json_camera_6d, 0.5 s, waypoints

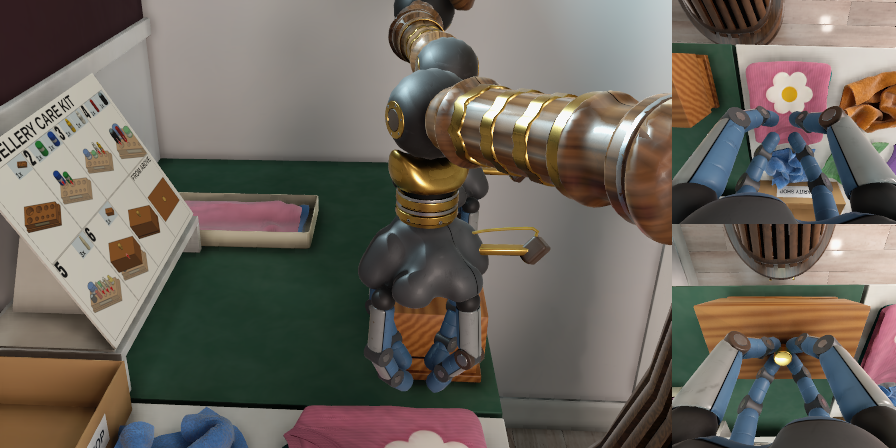R 144 55 1077, 0 90 43, -76 28 -58, 17, tips 0 -21 178, 18 0 178, 0 16 178, -18 0 178. L 90 153 797, 1 90 44, 67 32 -67, 27, tips 0 24 179, 24 0 179, 0 -23 179, -23 -1 179. Base. Camera 652, -1 -90 -44
{"right": {"position": [0.144, 0.055, 1.077], "rotation": [0.648, 0.326, -0.688, -0.761, 0.282, -0.584], "gripper": 0.017, "thumb": [0.000, -0.021, 0.178], "index": [0.018, 0.000, 0.178], "middle": [0.000, 0.016, 0.178], "ring": [-0.018, 0.000, 0.178]}, "left": {"position": [0.090, 0.153, 0.797], "rotation": [0.741, -0.305, 0.597, 0.671, 0.323, -0.667], "gripper": 0.027, "thumb": [0.000, 0.024, 0.179], "index": [0.024, 0.000, 0.179], "middle": [0.000, -0.023, 0.179], "ring": [-0.023, -0.001, 0.179]}, "base": [0.000, 0.000, 0.000]}

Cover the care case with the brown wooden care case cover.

{"right": {"position": [0.144, 0.057, 1.078], "rotation": [0.642, 0.329, -0.693, -0.767, 0.280, -0.577], "gripper": 0.002, "thumb": [-0.001, 0.004, 0.161], "index": [-0.017, -0.002, 0.153], "middle": [0.002, -0.017, 0.153], "ring": [0.014, -0.001, 0.157]}, "left": {"position": [0.090, 0.153, 0.797], "rotation": [0.741, -0.305, 0.598, 0.671, 0.322, -0.668], "gripper": 0.028, "thumb": [0.000, 0.023, 0.179], "index": [0.023, 0.000, 0.179], "middle": [0.000, -0.024, 0.179], "ring": [-0.023, -0.001, 0.179]}, "base": [0.000, 0.000, 0.000]}
